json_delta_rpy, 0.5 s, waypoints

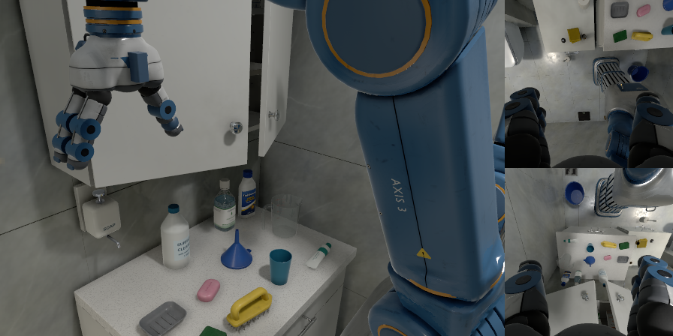R 306 -326 1631, 0 0 -100, 0 100 0, 115, tips 0 -72 116, 15 70 117, -15 70 117. L 397 298 1557, 0 0 -100, 0 -100 0, 115, tips 0 72 116, 15 -71 117, -15 -71 117. Camera 6 542 1704, 57 -72 -40, -78 -63 3

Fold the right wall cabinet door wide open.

{"right": {"position": {"x": 17.3, "y": 10.2, "z": -12.9}, "rotation": {"roll": -3.4, "pitch": -2.2, "yaw": 5.2}}}
